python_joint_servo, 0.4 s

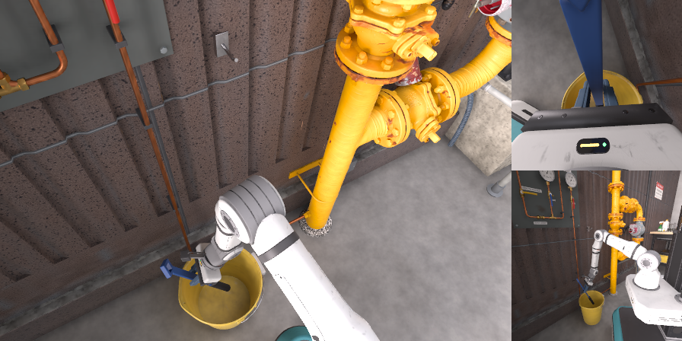R joints 36 65 106 -85 -29 18, 542 -221 399, 43 27 -86, 54 -84 0, 22. Torso joints 244. Camera 284 79 1568, 13 -52 -84, -96 -28 2
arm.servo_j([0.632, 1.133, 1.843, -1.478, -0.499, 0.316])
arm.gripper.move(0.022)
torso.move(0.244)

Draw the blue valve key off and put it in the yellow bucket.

arm.servo_j([0.620, 1.211, 1.785, -1.456, -0.462, 0.297])
arm.gripper.move(0.001)
